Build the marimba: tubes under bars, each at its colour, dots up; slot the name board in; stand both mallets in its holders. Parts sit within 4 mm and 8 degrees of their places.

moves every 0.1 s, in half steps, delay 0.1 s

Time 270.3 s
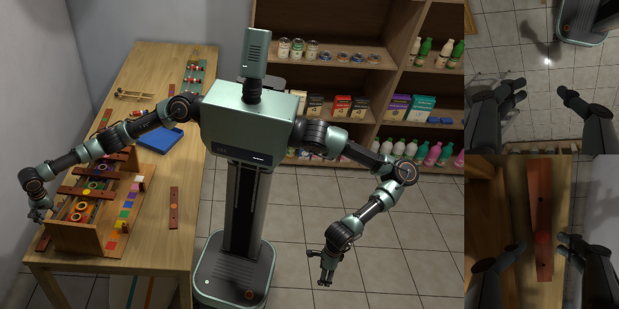C542 R333804475500600500400500503048t500467646i512532647m488532647e398731519 L598796420500600500516500599047t500533645i512468646m488469647e656716470

R502534501i500495500m500495500
R501526503t500505500i500495500m500495500
R501516503t500506500i500495500m500495500
R501506503t500506500i500495500m500495500
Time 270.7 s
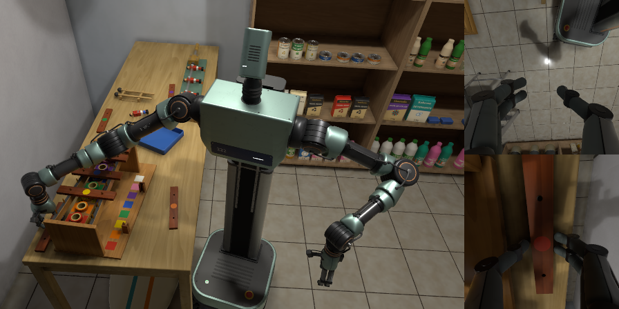C542 R333811476500600500400500503038t500472646i512527647m488527647e399733516 L598796420500600500516500599047t500533645i512468646m488469647e656716470

Rt500506500i500495500m500495500
Rt500501500i500499500m500499500
Rt500506498i500496499m500496499
Rt500512496i500492497m500492497
Rt500516494i500489496m500489496
R502500501i500489497m500489497
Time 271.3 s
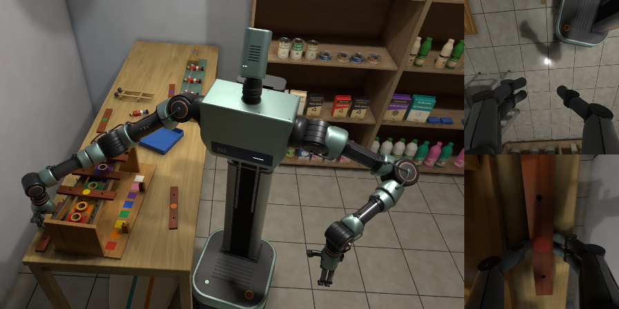C542 R333811476500600500400500503032t500476645i512524646m488524646e399733515 L599797420500600500516500599047t500533645i512468646m488469647e656716470

R502498501t500515495
R500484500500498500500i500489497m500489497
R497462496498498499500
R495434488495496497500
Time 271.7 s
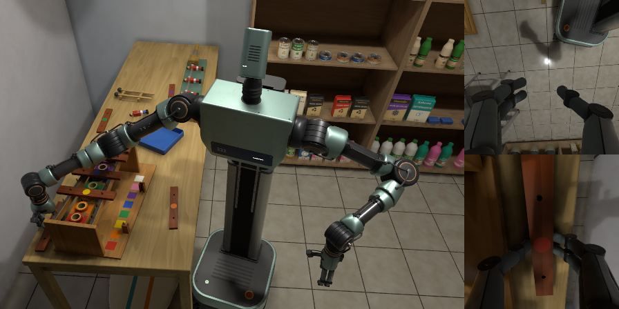C542 R333810475500600500400500502031t500476645i512524646m488524646e399733515 L598796420500600500516500599047t500533645i512468646m488469647e656716470

R493410478490492493500
R494392472485488490500
R496386473482486488500
R503384477480482487500
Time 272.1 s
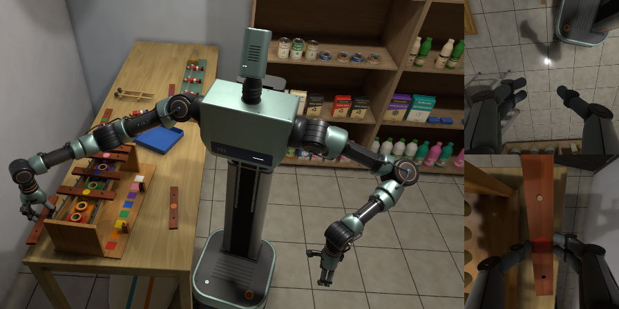C542 R331790470506599492400505495031t500476645i512524646m488524646e396727517 L598796420500600500516500599047t500533645i512468646m488469647e656716470

R513384480481478490500
R529390484484468496500
R542404484490456502500
R554426483498446508500
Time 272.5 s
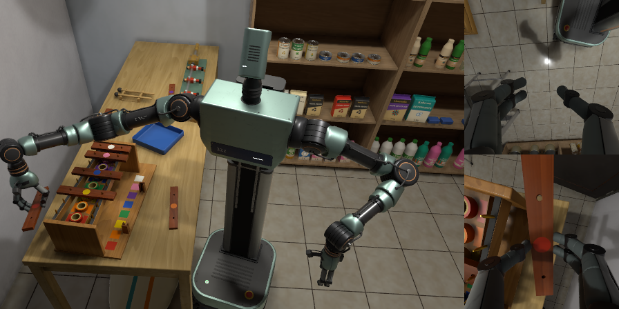C542 R335766465514597481404509473031t500476645i512524646m488524646e392718521 L598796420500600500516500599047t500533645i512468646m488469647e656716470

R561446483502438513500
R566466483506436514500
R570478483509436514500
R574486485507434513500
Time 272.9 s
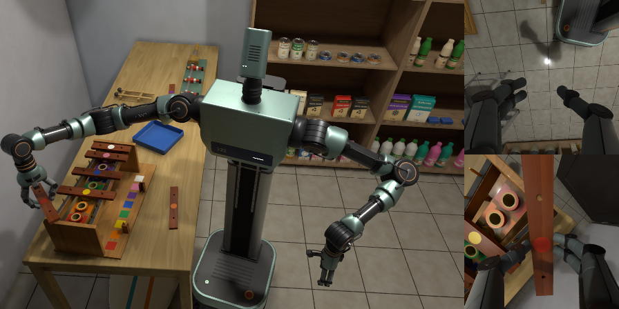C542 R348756461511599490425502433031t500476645i512524646m488524646e391715527 L598796420500600500516500599047t500533645i512468646m488469647e656716470

R578490485507432513500
R577494487505436512500
R573498487502442508500
R562502490501450507500
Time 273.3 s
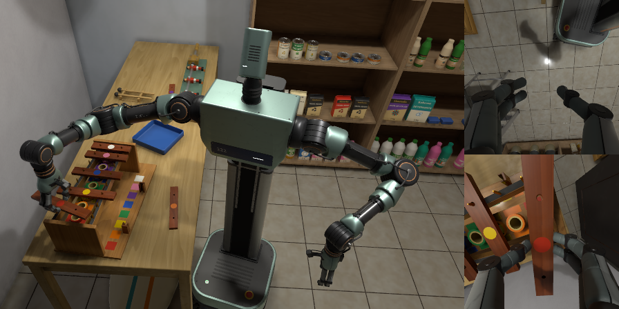C542 R364755457503600499466500406031t500476645i512524646m488524646e391716529 L598796420500600500516500599047t500533645i512468646m488469647e656716470

R544506494502464505500
R526514498501480503500
R511518501
R504512502
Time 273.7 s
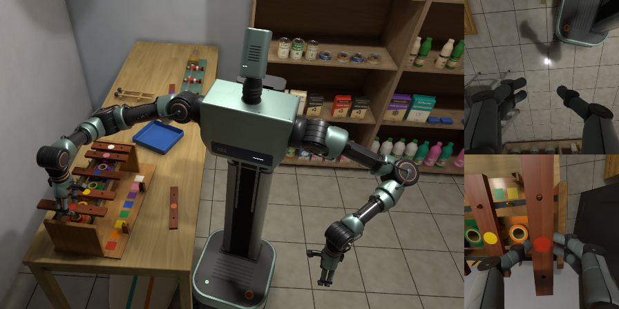C542 R373757456500600500489500401031t500476645i512524646m488524646e392718530 L599797420500600500516500599047t500533645i512468646m488469647e656716470

R501502503498500499500
hold
hold
hold
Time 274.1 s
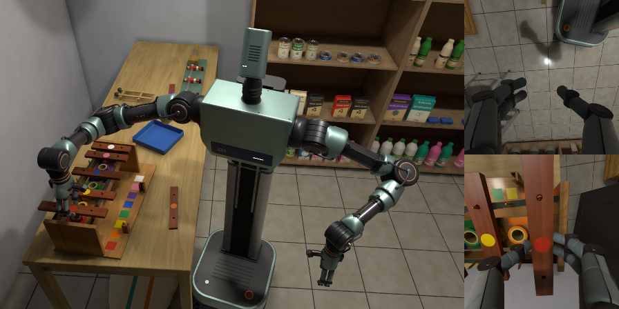C542 R373758456500600500489500401031t500476645i512524646m488524646e392718531 L598796420500600500516500599047t500533645i512468646m488469647e656716470

R499502502499500502500
R496506503
R496512503499500502500
R498516504
R503522504
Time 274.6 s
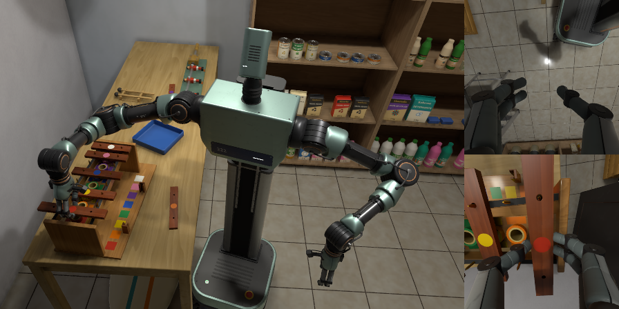C542 R372760456499600499489499401031t500476645i512524646m488524646e392718532 L598797420500600500516500599047t500533645i512468646m488469647e656716470

R503522504t500510497i500491498m500491498
R501516503t500504499i500497499m500497499
Rt500499500i500501500m500501500
R502500501t500498500i500502500m500502500
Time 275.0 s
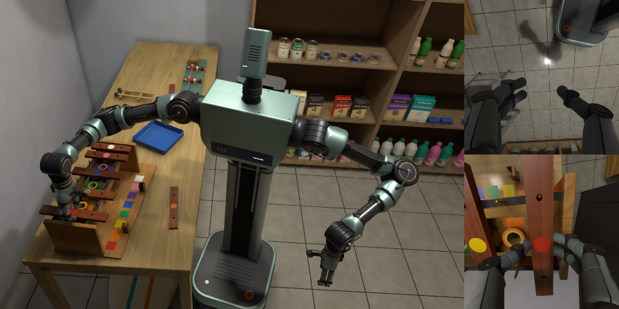C542 R372765456499600499489499401031t500476645i512524646m488524647e393719532 L598797420500600500516500599047t500533645i512468646m488469647e656716470

Rt500498500i500502500m500502500
hold
Ri500502500m500502500
hold
Rm500501500
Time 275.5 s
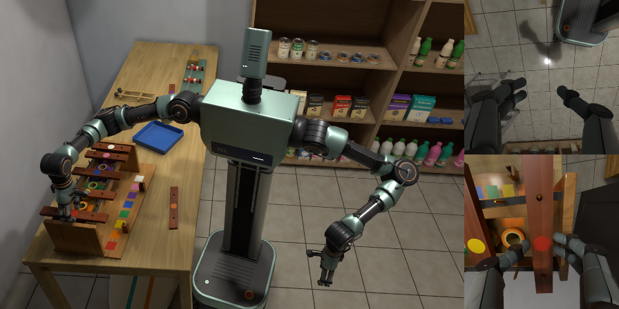C542 R372765456499600499489499401036t500473645i512527646m488527646e393720532 L599796420500600500516500599047t500533645i512468646m488469647e656716470

Ri500502500
R502498501
Rm500501500
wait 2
R502480501i500502500m500502500
R504462502
R511456497496500503500t500499500i500500501m500500501
R522460489492500507500t500495500i500503500m500503500
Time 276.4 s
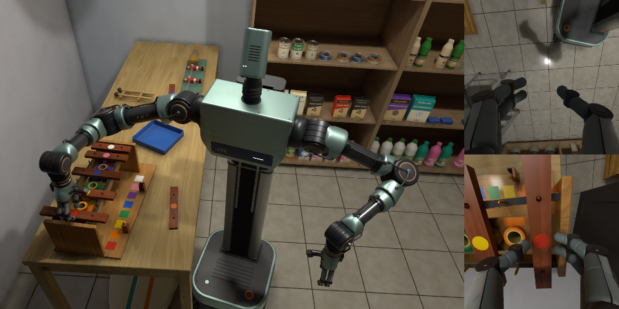C542 R372763456499600499489499401037t500473645i512528646m488528646e392718532 L598796420500600500516500599047t500533645i512468646m488469647e656716470

R538464475488500514500t500494500i500503500m500504500
R548466465483500518500i500503500
R543474466484500517500m500502500
R532482478488500514500
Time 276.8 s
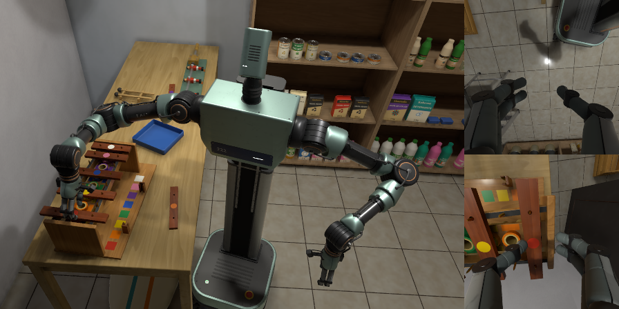C542 R379754450490599491490489401046t500468645i512531646m488531647e392716532 L599796420500600500516500599047t500533645i512468646m488469647e656716470

R515492492
R504496500497500501500
hold
hold
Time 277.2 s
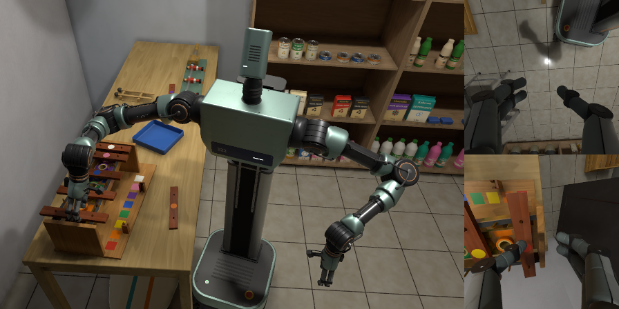C542 R383751447484598485490483402047t500467645i512531647m488532647e392718532 L599797420500600500516500599047t500533645i512468646m488469647e656716470

hold
hold
B497500496
B487500483
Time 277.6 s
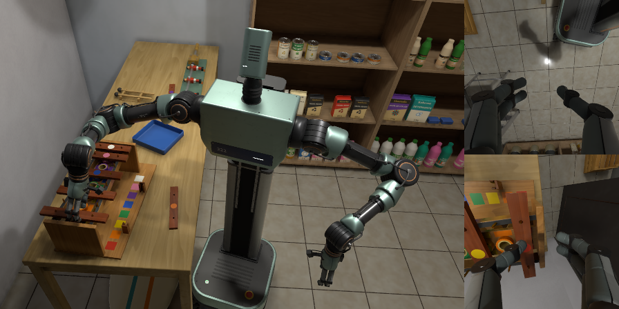C542 R383751447484598485490483402047t500467645i512531647m488532647e392717532 L598797420500600500516500599047t500533645i512468646m488469647e656716470

B473500466
R501496512 B461501451
B453502441
B449502437
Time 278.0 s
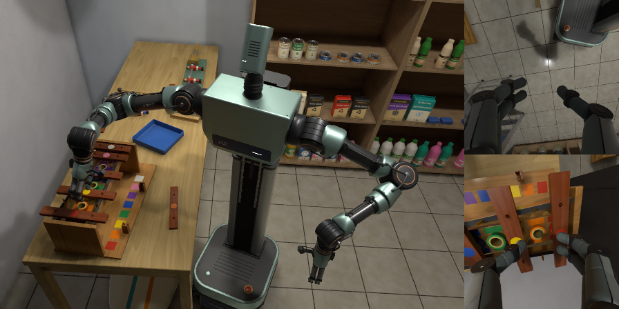C542 R379752475482598487479484404047t500467645i512531647m488532647e397716554 L590797424500600500527500596047t500533645i512468646m488469647e654715468

B450502437
B457502445
B467501457
B479501472
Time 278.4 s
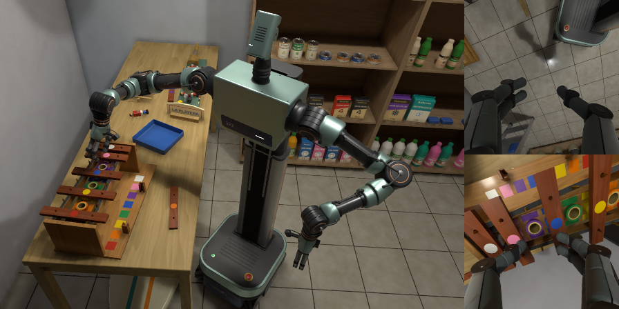C542 R382751524480597490462483409047t500467645i512531647m488532647e413717597 L580796436500600499544501590047t500533645i512468646m488469647e650716466

B492500487
B499500491
B500498482
B499498468
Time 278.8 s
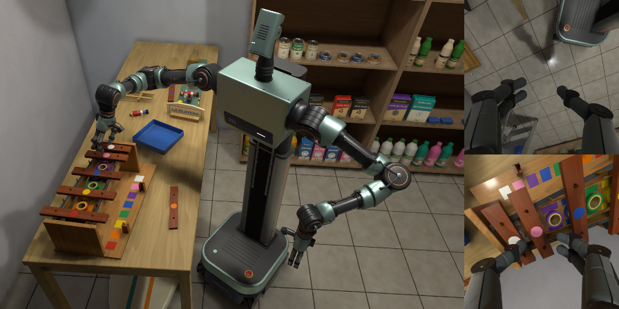C542 R382751534480598491458483411047t500467645i512531647m488532647e419718610 L576797436500600500548500588047t500533645i512468646m488469647e648716465

B498497455
B497496445
B496496438
B495496430
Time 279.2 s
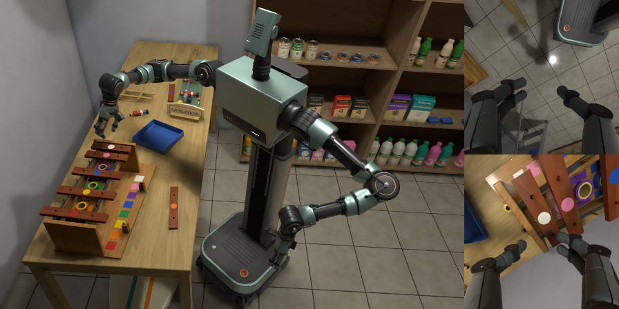C542 R380751559479598494445483418047t500467645i512531647m488532647e426717627 L558797435500600500560500580047t500533645i512468646m488469647e635716453

B496495427
B496495425
B496495425
B496496428
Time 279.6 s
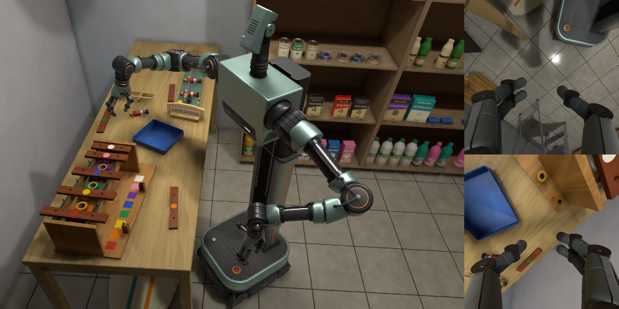C542 R385752599478598499428483432047t500467645i512531647m488532647e445717654 L530797437500600500577500564047t500533645i512468646m488469647e610716439

B497496434
B497496440
B497497449
B498498462
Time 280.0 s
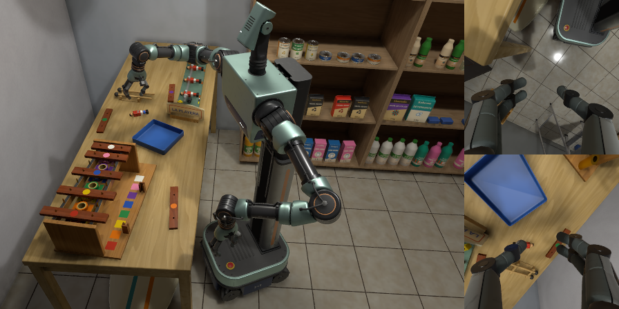C542 R395751628478598503418483446047t500467645i512531647m488532647e467717675 L509796444500600500587500550047t500533645i512468646m488469647e585716431

B499498474
B499499486
B500496491
B504486482
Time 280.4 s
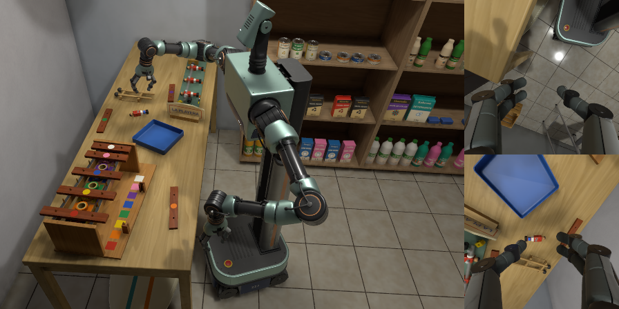C542 R401752642479598505413483453047t500467645i512531647m488532647e477717682 L500796449500600500591500542047t500533645i512468646m488469647e574716429

B507472465
B509460450
B510452440
B511449434
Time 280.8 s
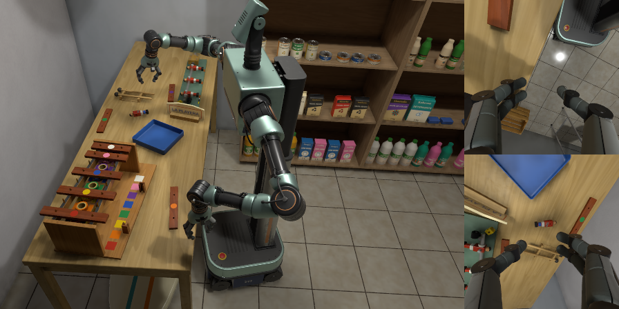C542 R405751669479598508408483464047t500467645i512531647m488532647e483718697 L480797465500600501595500531047t500533645i512468646m488469647e556716436

B510452437
B509457444
B507468458
B504480473
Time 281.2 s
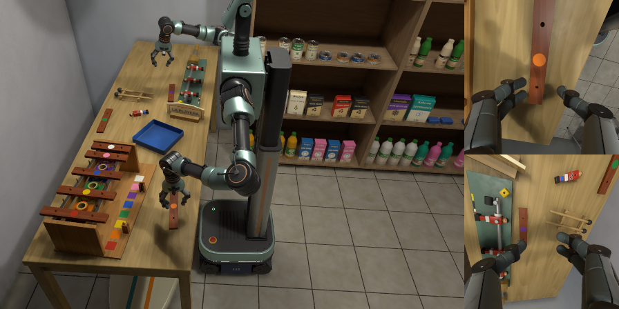C542 R417752713481598510403483481047t500467645i512531647m488532647e500717726 L454796499500600499599500514047t500533645i512468646m488469647e522716455

hold
hold
hold
hold
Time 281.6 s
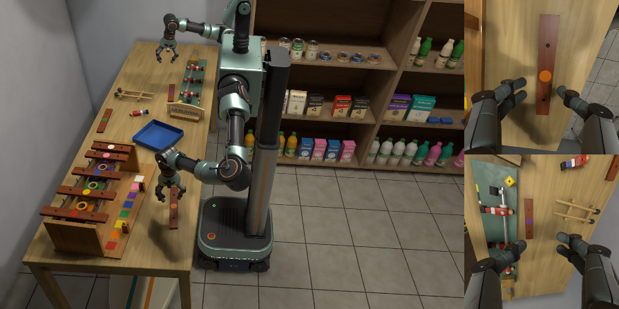C542 R421751718481598511403483484047t500467645i512531647m488532647e505717732 L451797503500600500599500511047t500533645i512468646m488469647e515715461

hold
hold
hold
hold
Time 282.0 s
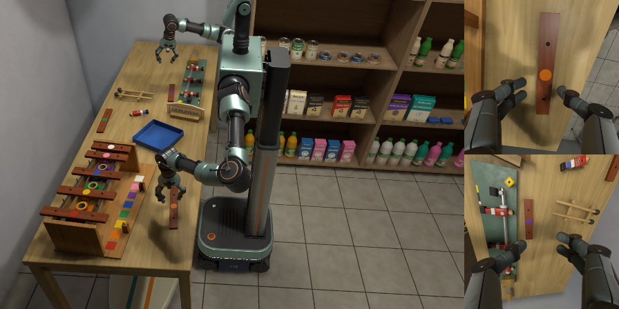C542 R420752719481598511403483484047t500467645i512531647m488532647e505718732 L451796504500600500599500511047t500533645i512468646m488469647e515716461

hold
hold
L505506503
L510516507
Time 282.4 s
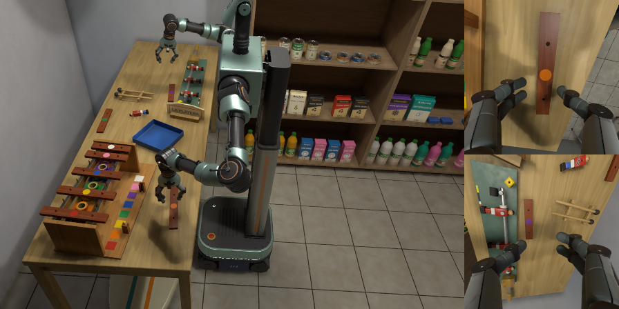C542 R420751718481598512403483484047t500467645i512531647m488532647e505717732 L451797503500600500599500511047t500533645i512468646m488469647e515716461

L511522508
L511522506
L507520504
L504516502
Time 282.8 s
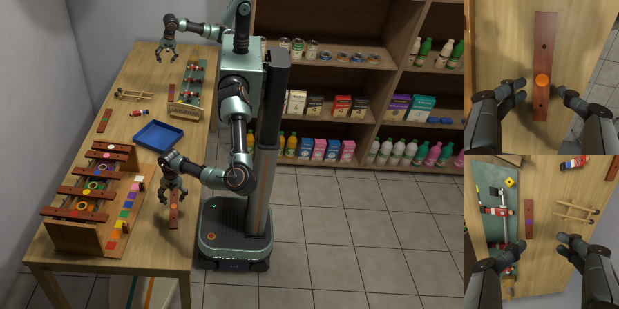C542 R421751718481598511403483484047t500467645i512531647m488532647e505717732 L453802505500600500599500511047t500533645i512468646m488469647e520726465

L502508501
L502502501
hold
hold
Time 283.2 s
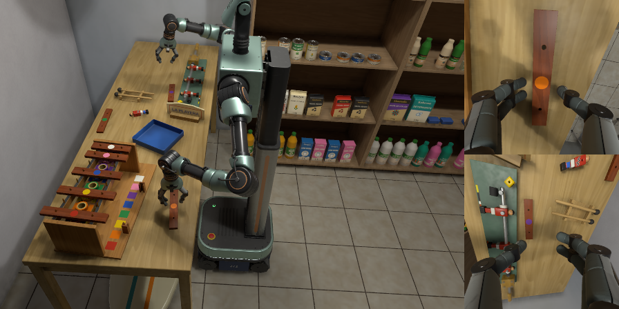C542 R420751718481598511403483484047t500467645i512531647m488532647e505717732 L453803505500600500599500511047t500533645i512468646m488469647e522731468

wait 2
L501498498
hold
L501498498
hold
L501500498
hold
L503508499
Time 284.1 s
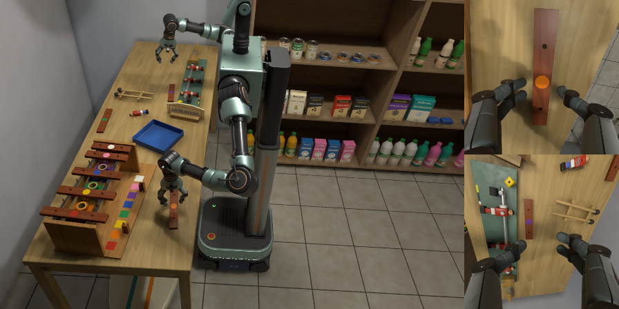C542 R420751718481598511403483484047t500467645i512531647m488532647e505717732 L453804505500600500599500511047t500533645i512468646m488469647e522731468

L503522499500502500500
L502532501t500495500i500505500m500505500
L502532501
L504524500m500505500
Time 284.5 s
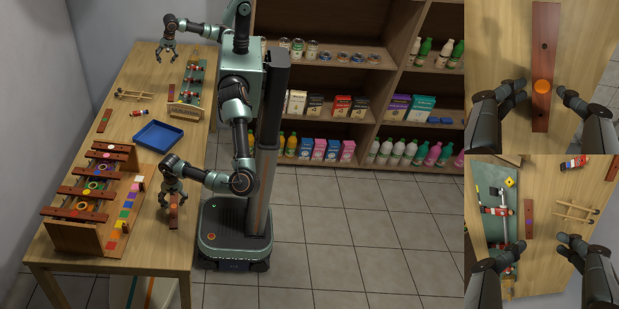C542 R421751718481598511403483484047t500467645i512531647m488532647e505717732 L453809505500600500600500510044t500531645i512470646m488470647e525738473

L503512499t500496500i500504500m500505500
Lt500496500i500504500m500505500
Lt500496500i500504500m500505500
L503500499t500499500i500504500m500505500
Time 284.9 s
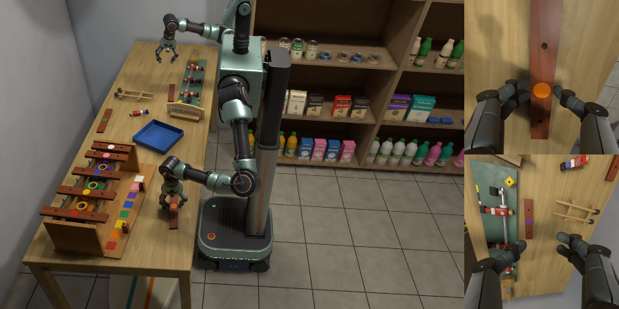C542 R420752719481598511403483484047t500467645i512531647m488532647e505717732 L453811505500600500600500510034t500526645i512475646m488476647e526742476

Li500499500m500501500
Lt500494498i500503499m500505498
Lt500489497i500507498m500508497
Lt500485495i500511497m500511496
Lt500486496m500511497
L500496500
L500482500
L497460501500498500500
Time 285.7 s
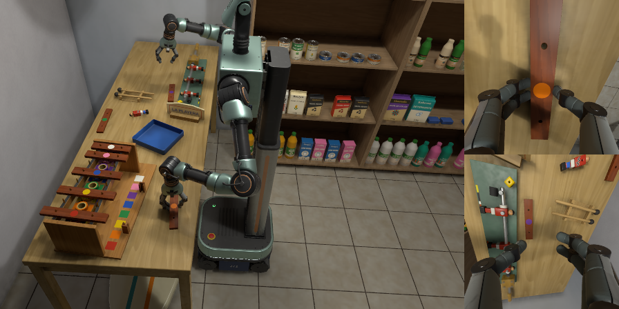C542 R420752718481598511403483484047t500467645i512531647m488532647e505717732 L453811505500600500600500510031t500525645i512477646m488477646e527742476

L481434497501494498500m500511497
L462410491502490496500
L440400484503486495500
L430402479503484495500
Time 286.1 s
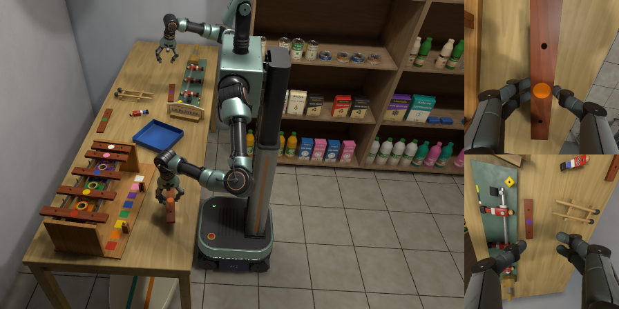C542 R421751718481598512403483484047t500467645i512531647m488532647e505717732 L449798504501600501599499514031t500525645i512477646m488477646e518731468

L426402477505482498500
L430404474507482499500
L427402470508480502500
L427408468508478506500
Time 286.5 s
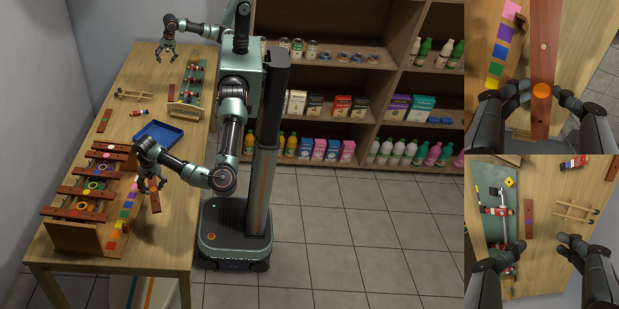C542 R420751718481598511403483484047t500467645i512531647m488532647e505717732 L433777499504600505596495527031t500525645i512477646m488477646e504730468

L419418461507470513500
L414432457506462514500
L406448447504454518500
L399466442502448517500
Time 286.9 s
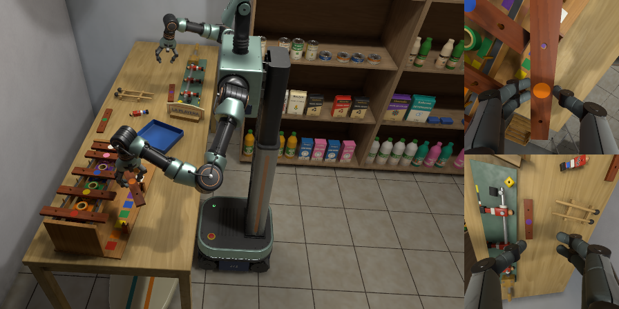C542 R420751718481598512403483484047t500467645i512531647m488532647e505717732 L415759491495599511588500547031t500525645i512477646m488477646e490731471

L399478439501444512500
L400484440501442507500
L407490446500442500500
L417494451502444492500
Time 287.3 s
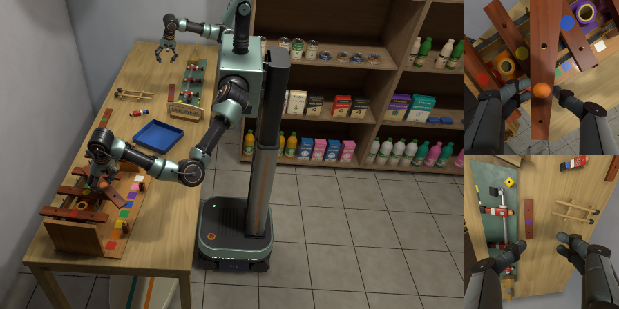C542 R420751718481598512403483484047t500467645i512531647m488532647e505717732 L392753478483598508562504579031t500525645i512477646m488477646e472733481

L436498463500450487500
L452504472498454483500
L466508482494460481500
L481510490493470483500
